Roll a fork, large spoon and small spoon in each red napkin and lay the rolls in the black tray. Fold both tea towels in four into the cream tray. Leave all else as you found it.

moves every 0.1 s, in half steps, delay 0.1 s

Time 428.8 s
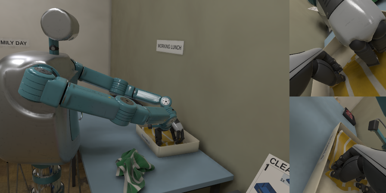C514 R528629527504600501485500599000t515537624i522549625m504551625e485562455 L553629537512599507445500583001t515465625i522450626m504449625e469563563

hold
Li497517492
Lt503471488
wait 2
R500512498 Lt503470487
L500508500
R499510496
L500510502
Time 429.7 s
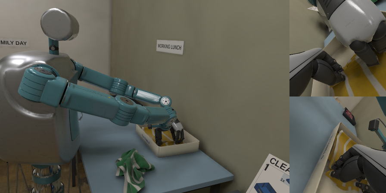C514 R528629527504600501486500599000t515537624i522549625m504552625e485563455 L553629537512599508445500583000t515464625i522450625m504449625e469563563

hold
hold
R500512498
hold
hold
R500504498 L500502500
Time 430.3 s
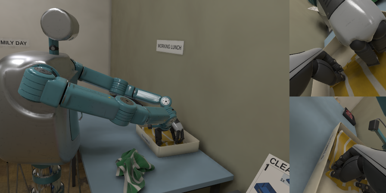C514 R528629527504600501486500599000t515537624i522549625m504552625e484563455 L553629537512599508445500583000t515464625i522450625m504449625e469563563

R498496498 L500494502
R498482498500500498500 L499482504
R498468500501500496500 L497468504502500498500
R497456504501498496500 L497456504
R495450505501498496500 L497450506500500498500
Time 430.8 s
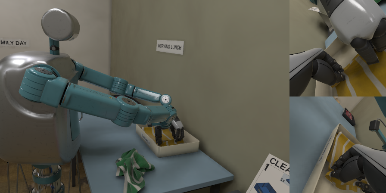C514 R527624527506600501485500599000t515537624i522550625m504551625e487560449 L553624538512599509445499583000t515464625i522450625m504450625e468562569

R497448508501500496500 L495448509501500496500
R497446510501500496500 L495448509503500496500
R494448511501500496500 L494446511503500496500
R494450511501500496500 L494448511503500496500
R494456511e507470495 L496456512
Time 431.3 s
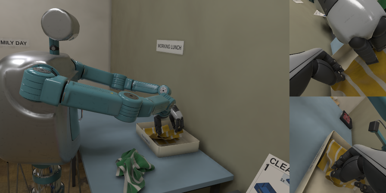C514 R526611529510600501485500599000t515537624i522550625m504551625e490554446 L552610540515598511444500583000t515464625i522450625m504450625e465557579

R496462512500500498500 L497464510502500498500
R497472508500500498500 L497474508
R497482506500500498500 L497480506500500498500
R499490504 L498490502
hold
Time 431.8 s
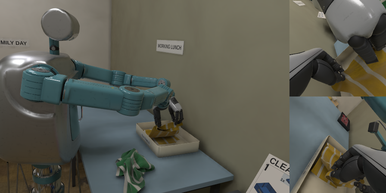C514 R525603531512599501485500599000t515537624i522550625m504551625e491549446 L551602542517598512445500583000t515464625i522450625m504450625e464554582

R500500500
hold
hold
hold
R500494500500500498500 L500492502e501488504
R500484502 L500482502
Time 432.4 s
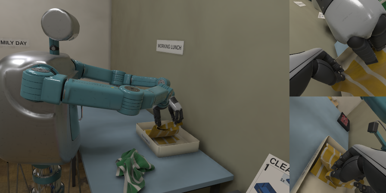C514 R525602531512599501485500599000t515537624i522550625m504551625e491549446 L551602542517598512445500583000t515464625i522450625m504450625e464554582

R497472504500500498500 L499472504502502498500
R497462506500500498500 L497464504503502496500
R497452506501500496500 L499452506
R497446506501500494500 L499444506503500496500
R497442506501500494500 L499442506503500496500
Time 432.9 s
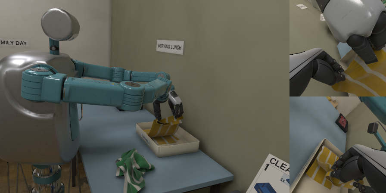C514 R525591533515599502485500599000t515537624i522550625m504551625e492544445 L550591544520597513445500584000t516464625i522450625m504450625e464548585

R497442506501500496500 L497442504503500494500
R497440504501500496500e502462498 L498442502503502496500
R497440504501500494500e502460498 L500440502503502496500
R500442502501500494500e500464498 L500440502503500496500
R500442502501500496500e498468500 L500440502503500496500
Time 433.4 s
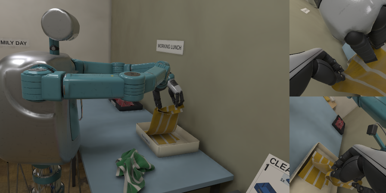C514 R525576534520598503485500599000t515537624i522550625m504551625e493534444 L550576544524596516446500584000t516464625i522450625m504450625e464541587

R500440502501500496500e496468497 L500442502503502496500
R500440502501500494500e498468502 L500442500503502494500
R500442502501500494500e496466501 L500440500503500494500
R500442500501500494500 L500440500503500494500
R500440500501500494500 L500442500503500494500
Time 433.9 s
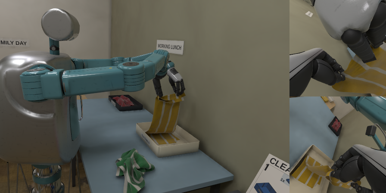C514 R525560534525597504485500599000t515537624i522550625m504551625e492526445 L550560545528594518446500584000t516464625i522450625m504450625e464533587

R500442498501500494500 L500442498503500494500
R500442498501500494500 L503442496505502495500
R501442496501500494500 L503442496505502495500
R501440496501500494500 L501440496503500494500
R501440496501500494500 L501440494503500492500e500466490
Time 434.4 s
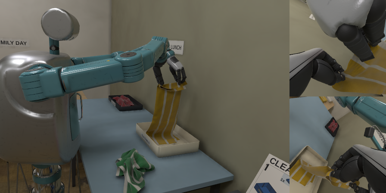C514 R525546534530595504485500599000t515537624i522550625m504551625e491519445 L551546544532592520447500585000t516464625i522450625m504450625e465527585

R503442494501500494500 L503442492505500493500e500462486
R503442492501500492500 L503442492505502493500
R504444488501500492500 L503444490505502493500
R504440488501500492500 L506442489503500492500
R505444483501500492500e489466492 L507444483503500492500
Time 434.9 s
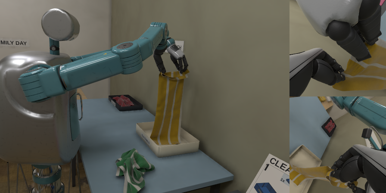C514 R526529531536593506485500599000t515537624i522550625m504551625e488510446 L552529542539589524448500585000t516464625i522450625m504450625e466517579

R508448477501500492500 L508448475503500494500
R513456466501502494500 L511456465505500495500
R517464458501500494500 L517464458505500495500
R519476452 L519478452503500494500
R520488448501500496500 L520488448503500494500
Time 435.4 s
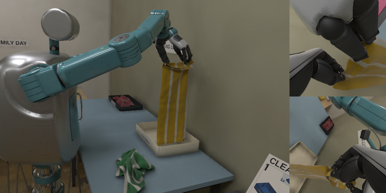C514 R529519524541591506485500599000t515537624i522550625m504551625e487505442 L555518534543586526448500585000t516464625i522450625m504450625e467510570

R519496454 L519496454
R516500460500500498500 L516498460
R512502472500500498500 L512500472500500498500
R507502479 L509502479
R504500488 L505502491500500498500
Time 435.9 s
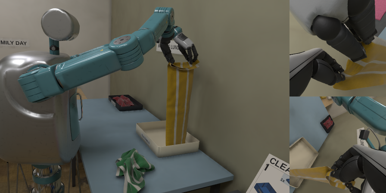C514 R534518513543590507485500599000t515537624i522550625m504551625e488507433 L559518524545585527448500585000t516464625i522450625m504450625e469508557

L501500496
hold
hold
hold
hold
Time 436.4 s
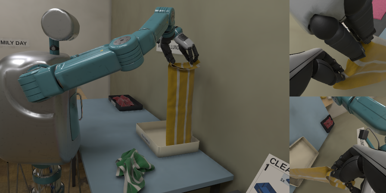C514 R534518512543590507485500599000t515537624i522550625m504551625e489507432 L560518523545585527448500585000t516464625i522450625m504450625e470508556

hold
hold
hold
hold
hold
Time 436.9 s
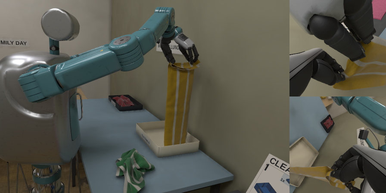C514 R534518512543590507485500599000t515537624i522550625m504551625e489507432 L560518523545585527448500585000t516464625i522450625m504450625e470508556

hold
hold
hold
hold
hold
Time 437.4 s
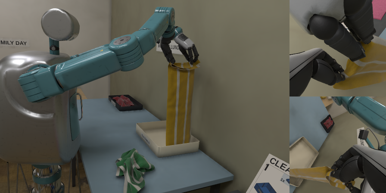C514 R534518512543590507485500599000t515537624i522550625m504551625e489507432 L560518523545585527448500585000t516464625i522450625m504450625e469508556

hold
hold
hold
hold
hold
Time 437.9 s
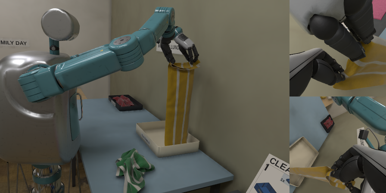C514 R534518512543590507485500599000t515537624i522550625m504551625e489507432 L560518523545585527448500585000t516464625i522450625m504450625e469508556

hold
hold
hold
hold
hold
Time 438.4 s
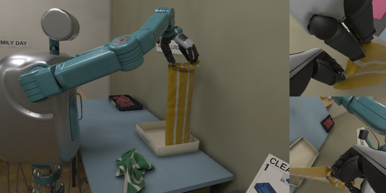C514 R534518512543590507485500599000t515537624i522550625m504551625e489507432 L560518523545585527448500585000t516464625i522450625m504450625e470508556

hold
hold
hold
hold
hold
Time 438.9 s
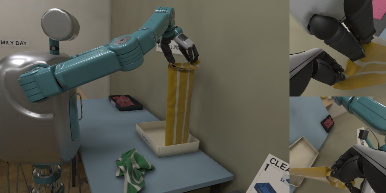C514 R534518512543590507485500599000t515537624i522550625m504551625e489507432 L560518523545585527448500585000t516464625i522450625m504450625e470508556

hold
hold
hold
hold
hold
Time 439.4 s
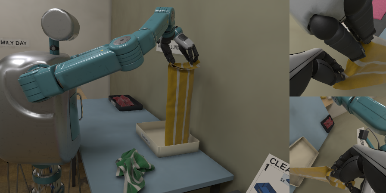C514 R534518512543590507485500599000t515537624i522550625m504551625e489507432 L560518523545585527448500585000t516464625i522450625m504450625e470508556

hold
R497504504 L499504504
R497510510 L497512508500500502500
R494518515500500502500 L494520513497500504500
R491524519499500504500e501502506 L491524519497500504500
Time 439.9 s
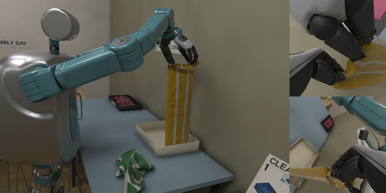C514 R533520514543590507485500599000t515537624i522550625m504551625e489508432 L559520524544586527448500585000t516464625i522450625m504450625e470510559

R488532524 L488530524497500504500e499514544
R488536528497500504500 L488536528497500506500
R487538530499500504500 L487536530497500506500
R489538531499502506500 L487538530497500506500
R489536531 L487536530497498506500
